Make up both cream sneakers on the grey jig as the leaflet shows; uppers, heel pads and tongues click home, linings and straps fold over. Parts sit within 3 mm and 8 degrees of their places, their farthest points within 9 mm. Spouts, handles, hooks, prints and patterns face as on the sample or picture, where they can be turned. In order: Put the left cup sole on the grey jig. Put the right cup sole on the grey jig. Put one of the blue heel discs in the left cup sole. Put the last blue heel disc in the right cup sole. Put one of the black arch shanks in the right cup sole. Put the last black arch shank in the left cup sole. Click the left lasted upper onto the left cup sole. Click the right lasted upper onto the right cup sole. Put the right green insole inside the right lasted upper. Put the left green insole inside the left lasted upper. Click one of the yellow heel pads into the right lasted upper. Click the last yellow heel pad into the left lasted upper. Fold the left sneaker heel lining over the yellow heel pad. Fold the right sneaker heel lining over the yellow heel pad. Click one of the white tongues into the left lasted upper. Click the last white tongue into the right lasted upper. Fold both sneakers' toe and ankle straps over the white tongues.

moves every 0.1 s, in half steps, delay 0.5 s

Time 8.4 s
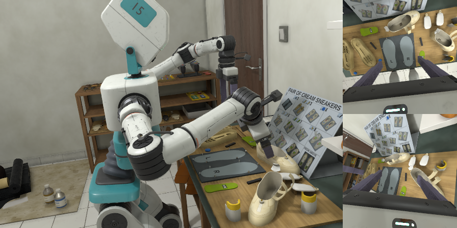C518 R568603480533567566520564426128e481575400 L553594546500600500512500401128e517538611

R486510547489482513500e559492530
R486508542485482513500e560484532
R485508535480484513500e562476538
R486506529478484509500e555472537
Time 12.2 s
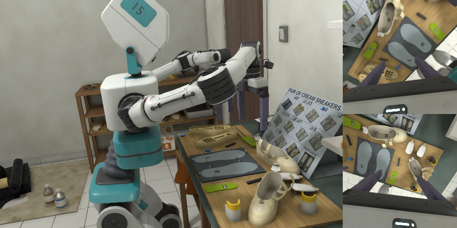C518 R566599500500600500532500405128e527545438 L552610567500600500436500423106e515550630

R500498500 L497544559500568500500e469522540
L497544559502568501500
L497544559502568501500
L497544559500568500500
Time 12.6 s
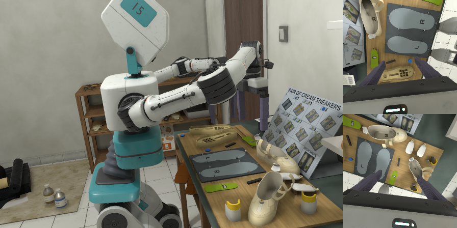C518 R566599500500600500532500405128e527545438 L551620580500600500406500466106e510558641

L497544559500568500500
L497544559501568498500
L498544557501566498500
L499542555500564500500e473512522
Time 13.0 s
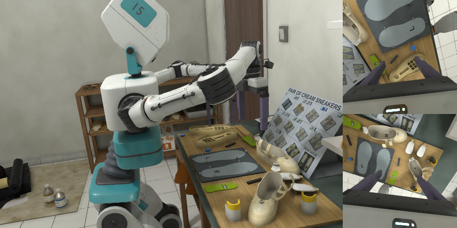C518 R566598500500600500532500405128e527545438 L551629591500600500401500510106e503564650

L499538551500558500500e476506517
L498528539500544500500
L498518526501530498500
L501508512501516498500
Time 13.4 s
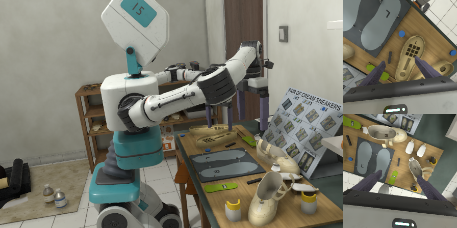C518 R566598500500600500532500405128e527546438 L550640606500600500423500564106e496569657

hold
L500500500
hold
L500504500
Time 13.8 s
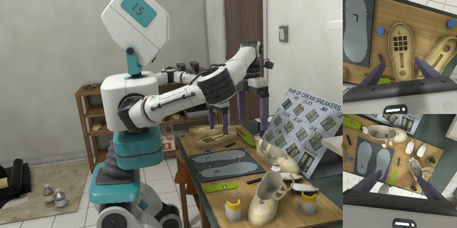C518 R566598500500600500532500405128e527546438 L550647616500600500453500588106e490572661

L498520499
L498538499
L500542500
L500536500
L500520500
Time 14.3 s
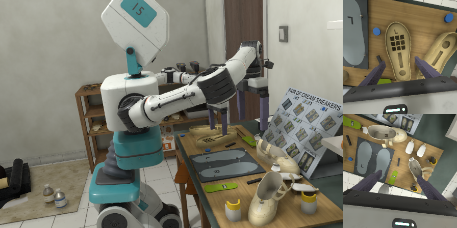C518 R566598500500600500532500405128e527546438 L550648617500600500457500590106e489572661

L500506500
hold
L500500500502500501460
L500500500502500501460
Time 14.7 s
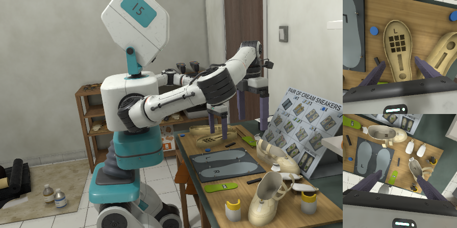C518 R566598500500600500532500405128e527546438 L550655617500600500457500590106e490575661

L500500500500500500460
L500500500500500500463
hold
hold
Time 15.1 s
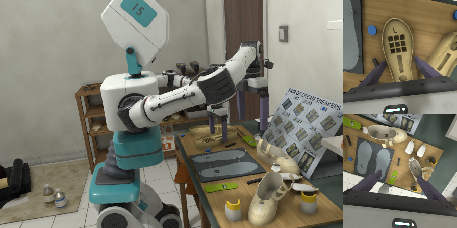C518 R566598500500600500532500405128e527546438 L549657617500600500457500590106e490576661

hold
hold
hold
hold
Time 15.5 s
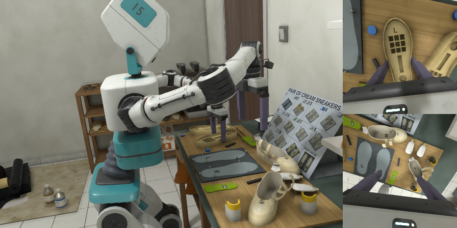C518 R566598500500600500532500405128e527546438 L550657617500600501457499590079e490576660

hold
hold
L500500500
hold
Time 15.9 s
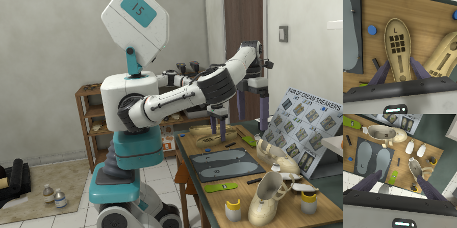C518 R566598500500600500532500405128e527546438 L549657617500600501457499590072e490576660

hold
L500474496500494500500
L498452490500484500500
R500500500 L497456479498466499500
L495472466500448500500e513486493
L494484459500438500500
L492488458500436500500
L491492460499436502500
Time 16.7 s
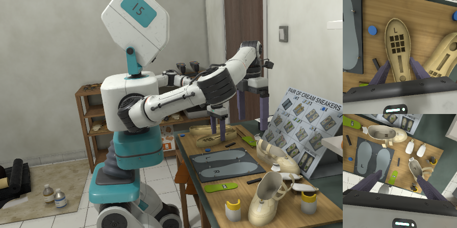C518 R566598500500600500532500405128e527546438 L549657617500600501457499590070e490575660

L493494461499438502500
L494494459500438500500
L491494460500436500500e518494487
L491496460497436501500
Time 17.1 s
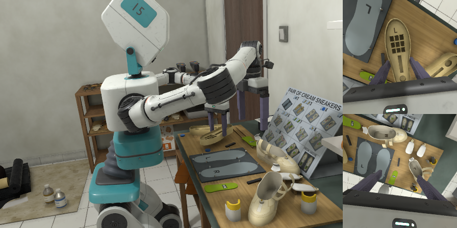C518 R566599500500600500532500405128e527546438 L548649610500600501426500568070e492573659

L493498461498436499500
L494500459500436500500
L492498458499436502500
L491498460499436502500
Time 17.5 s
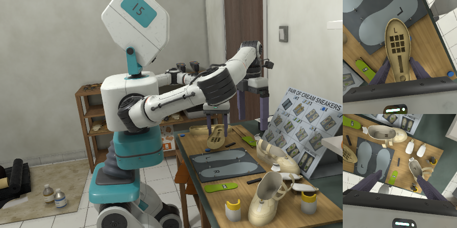C518 R566599500500600500532500405128e527546438 L547648601500600501403500525070e497573656

L491498460500438500500e522496478
L493498461500438500500
L493496461500436500500
L494498459498436499500
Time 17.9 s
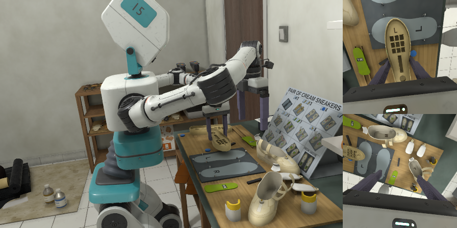C518 R566598501500600500532500405128e527546438 L545648592500600500403500475070e501573652

L492498458498436499500
L491498460500436500500
L493498461500436500500
L493498461498438499500
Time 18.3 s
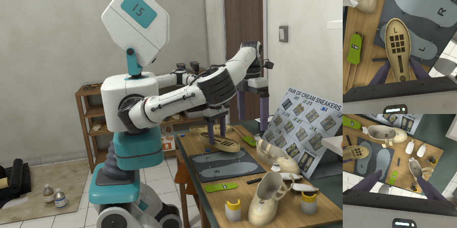C518 R566599500500600500532500405128e527546438 L543648583500600500426500432070e506574647

L493500465498444499500e515502474
Re500496500 L495510475499460502500e510502480
L498518486500476500500
L499514493498490499500
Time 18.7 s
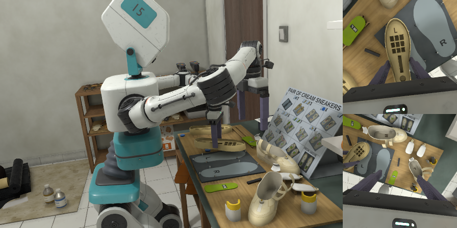C518 R566598500500600500532500405128e527546438 L542648574500600501468500405070e511575642

L499500497498498499500
hold
hold
L499510502
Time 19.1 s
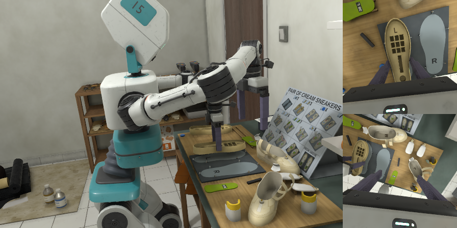C518 R566598500500600500532500405128e527545438 L540649566500600500508500400070e514576636

L499520502500498500500
L501520503
L502516501
L500510500
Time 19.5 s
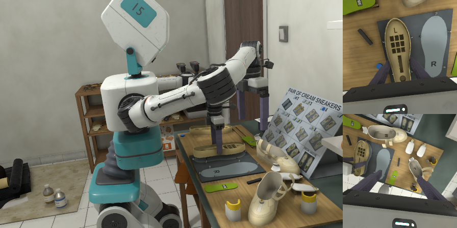C518 R566598500500600500532500405128e527545438 L540650566500600500513500401070e514577636

L498506499500500500525
hold
hold
L500502500
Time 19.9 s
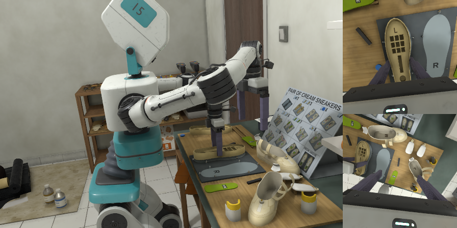C518 R566599500500600500532500405128e527545438 L540654566499600500514500401070e514579636

hold
hold
hold
hold
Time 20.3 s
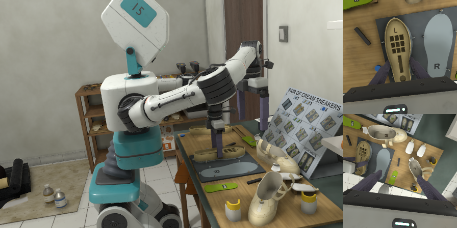C518 R566598500500600500532500405128e527545438 L540656566500600500514500401070e514580636

R497522487 L500470504
R493544474 L501444516500502500500
R490554466 L500450554500506500500
R490558466500500500460 L501472597502508501511e446478572
R489560468498500499460 L502488617500508500500e431484580
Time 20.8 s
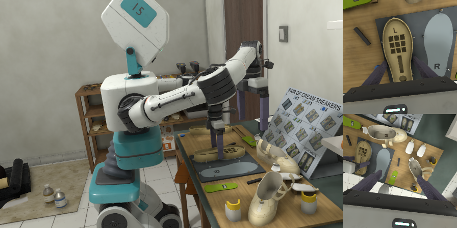C518 R566599500500600500532500405128e527546438 L540656566499600500514500401095e514580636

R488560465498500499460 L502498622500508500500e424490576
R489560463500500500460 L501502623502510501500e422496566
R490558466500500500460 L501500623502510501500e423496555
R490558466500500500460 L501504623503510499500e425494547
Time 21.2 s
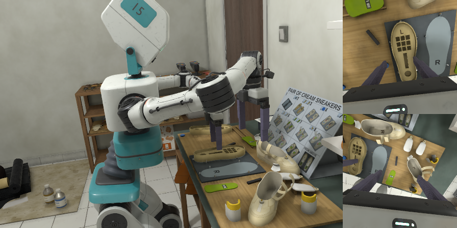C518 R564608495500600500532500405128e525550433 L540647575500600500511500401095e511576641

R490558466499500502460 L502504622503510499500
R492548471500500500460 L502502622502508501500
R495534479500500500475 L502504622502508501500
R496518489 L501504619502510501500
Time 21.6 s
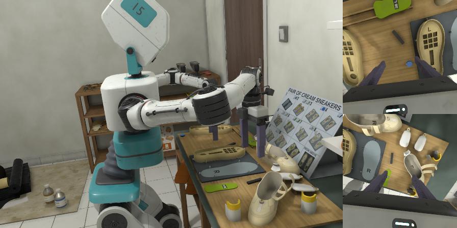C518 R562622487501600500532500405088e521556425 L540646602500600499504499400106e494573658

R499506497 L501502610503510499500
L500504585503506499500
L500504558500504500500
L501502530
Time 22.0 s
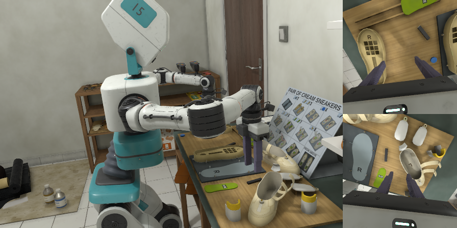C518 R560633480500600500532500405048e517562419 L541647629500600500497500400106e478573667

hold
L500500500503500499500
hold
hold
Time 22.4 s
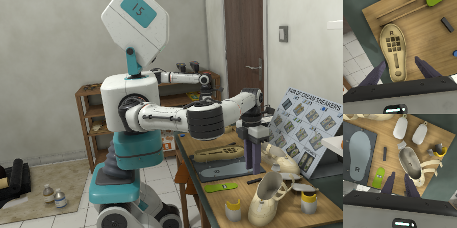C518 R560635479500600500532500405033e516563419 L540647651500600500491500400106e469573670

L500520500
L500540500
L500546500e503504499
L500538500
